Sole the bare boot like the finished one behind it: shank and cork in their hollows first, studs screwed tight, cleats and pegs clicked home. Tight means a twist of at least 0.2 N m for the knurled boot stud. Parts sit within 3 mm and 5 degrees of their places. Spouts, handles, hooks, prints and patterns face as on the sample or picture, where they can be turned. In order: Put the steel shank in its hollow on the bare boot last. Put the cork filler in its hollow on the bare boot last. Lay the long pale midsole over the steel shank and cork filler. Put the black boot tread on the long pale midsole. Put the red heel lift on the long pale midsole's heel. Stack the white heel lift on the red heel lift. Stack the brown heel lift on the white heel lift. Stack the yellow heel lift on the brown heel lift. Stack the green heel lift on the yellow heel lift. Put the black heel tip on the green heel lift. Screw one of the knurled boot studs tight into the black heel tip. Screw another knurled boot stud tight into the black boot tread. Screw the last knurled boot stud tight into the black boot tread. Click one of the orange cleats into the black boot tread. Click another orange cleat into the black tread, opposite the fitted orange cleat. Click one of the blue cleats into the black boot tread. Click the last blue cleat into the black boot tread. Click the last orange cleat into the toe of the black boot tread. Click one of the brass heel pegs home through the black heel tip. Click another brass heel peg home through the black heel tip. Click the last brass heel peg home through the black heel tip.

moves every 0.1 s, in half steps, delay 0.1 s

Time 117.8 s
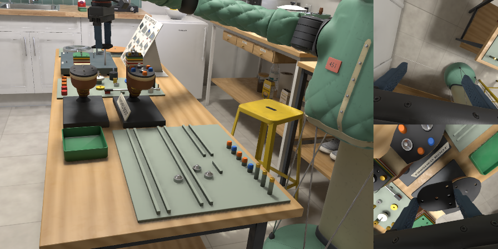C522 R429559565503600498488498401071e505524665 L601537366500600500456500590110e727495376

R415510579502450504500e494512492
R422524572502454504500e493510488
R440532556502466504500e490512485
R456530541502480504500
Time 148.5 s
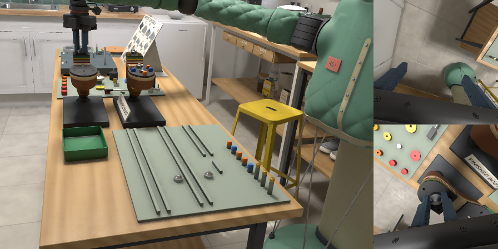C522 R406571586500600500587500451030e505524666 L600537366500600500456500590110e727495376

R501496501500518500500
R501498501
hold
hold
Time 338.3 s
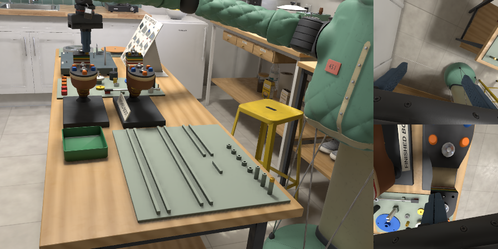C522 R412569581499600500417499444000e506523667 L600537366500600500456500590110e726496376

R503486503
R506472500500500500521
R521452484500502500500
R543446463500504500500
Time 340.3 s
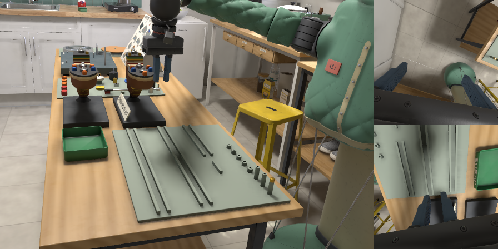C522 R487574511499600500409499458021e496514639 L601537366500600500456500590110e726495376

R591538418499506499500e478504403
R592538419500506500500e482500396
R592536419500506500500e485502393
R592536419e488510387
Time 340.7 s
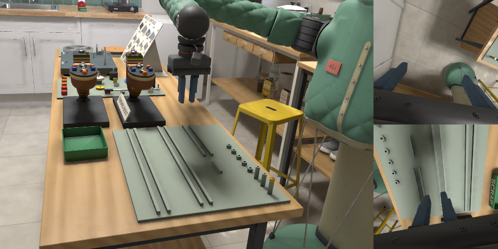C522 R508583491499600501407499463021e491514615 L601537365500600500456500590110e726495376

R594536418499504499500e491512387
R592538419497506500500e496514384
R592538416497506500500e502516378
R591536418499506499500e507516378
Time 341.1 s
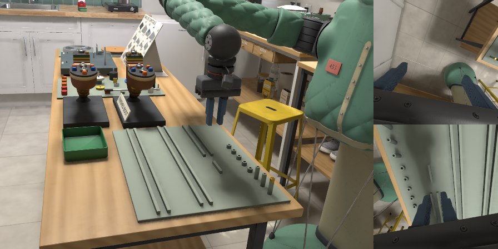C522 R527592473499600500406499466021e491515592 L601537365500600500456500590110e726495376

R592536419499506499500e513522375
R592536419500506500500e517524376
R589536422e522524380
R581534428497504500500
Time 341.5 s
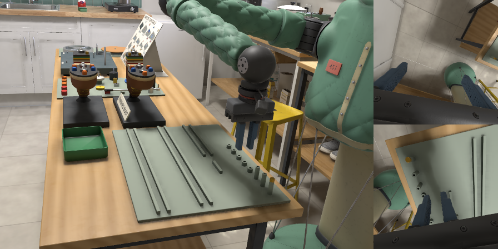C522 R546600455500600501405500470021e494518567 L601537365500600500456500590110e726495376

R565530443497504500500
R551526457
R533518473
R521512484
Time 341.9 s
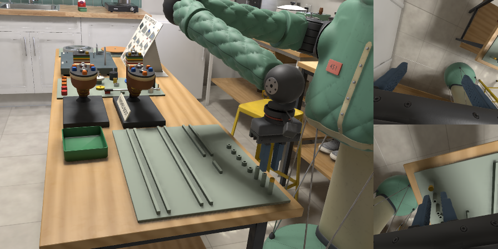C522 R557606445499600500404500471021e498522553 L601537365500600500456500590110e726494377

R510504493
hold
hold
hold
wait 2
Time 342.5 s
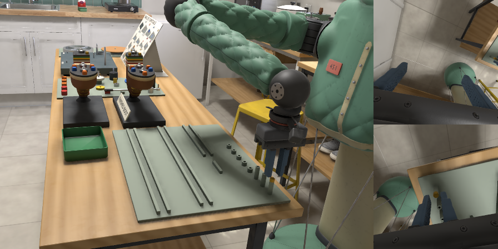C522 R559607444500600500404500471021e498522551 L601537366500600500456500590110e726494377

R499496504
hold
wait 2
R501506501
R503516500
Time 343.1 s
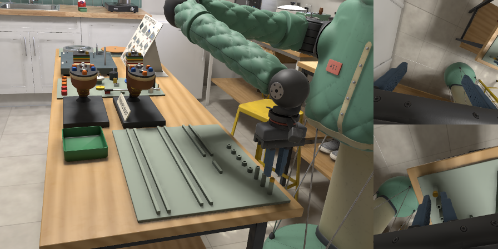C522 R558607444500600500404499471021e498523551 L601537366500600500456500590110e726494376

R501520501
R500516503
R502508504
hold
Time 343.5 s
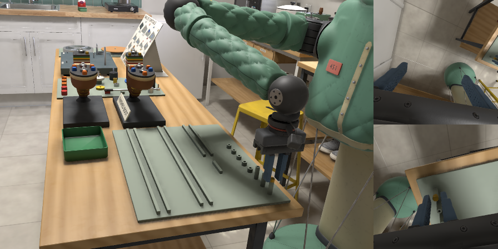C522 R558611444500600500404500471021e498525551 L601537365500600500456500590110e726494377

hold
R501496501500500500479
hold
R500498503
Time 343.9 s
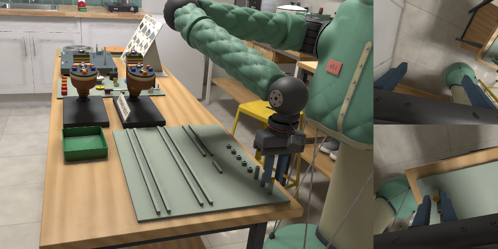C522 R559611444500600500404500471021e498525550 L601537366500600500456500590110e726495377

hold
R500498503
hold
hold
R500486503
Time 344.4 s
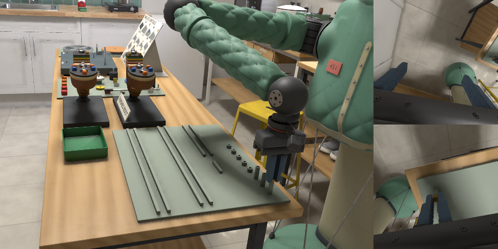C522 R558611444500600500404500471010e498525551 L601537366500600500456500590110e726494377

R500472503
R500456503
R502446504
R492436512
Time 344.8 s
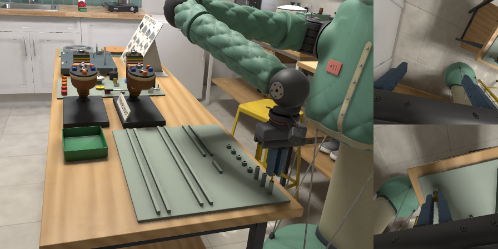C522 R558604444500600500404500471010e498521552 L601537366500600500456500590110e726495377

R478436523500502500500
R452442545e486472556
R426446565500504500500
R412454579
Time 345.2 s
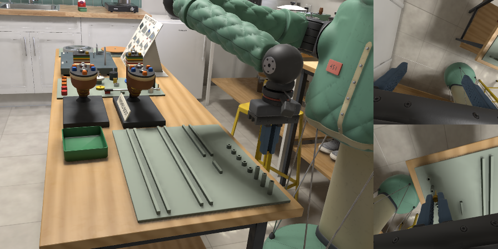C522 R551593450499600500404499472010e497516559 L601537365500600500456500590110e726494377

R409460582501504499500
R406462582
R406462582501504501500e486492602
R408462584e492490602
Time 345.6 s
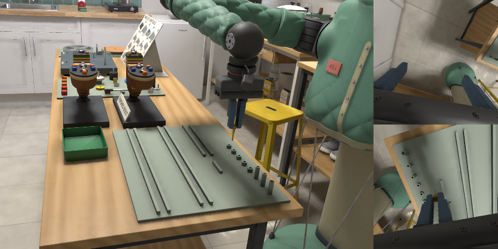C522 R532585467500600500403500475010e492513583 L600537366500600500456500590110e726495376

R407462585500504500500e496496601
R408464584500504500500e499502595
R405462584e503500590
R406462582501502501500
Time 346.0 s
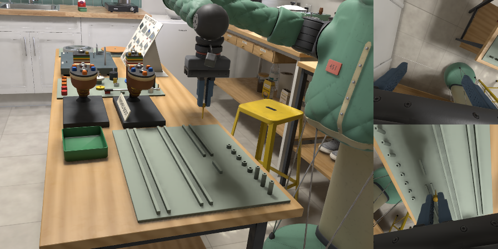C522 R510577486500600500403500477010e492511611 L601537366500600500456500590110e726495376

R405462584501504501500
R409464582500504500500
R407462585500504500500e512506575
R405462584e515500569
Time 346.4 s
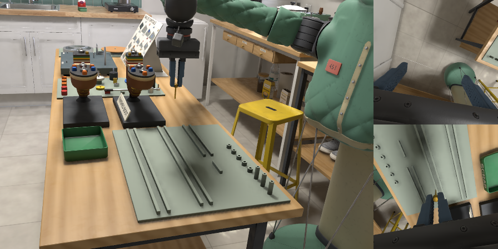C522 R493570501500600500402500480010e493512626 L601537366500600500456500590110e726495376

R409462582501502501500
R409462582501504501500
R406464582
R406466582500504500500e513506542
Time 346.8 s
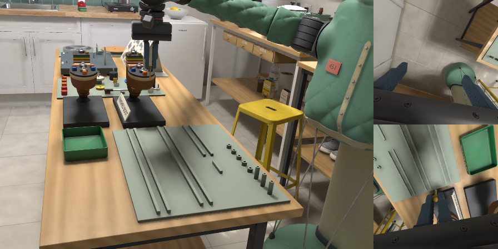C522 R473563518500600500402500482010e497512641 L601537366500600500456500590110e726495376

R405468587e514504541
R408470584499504501500e512502534
R407474585
R404476585501504501500
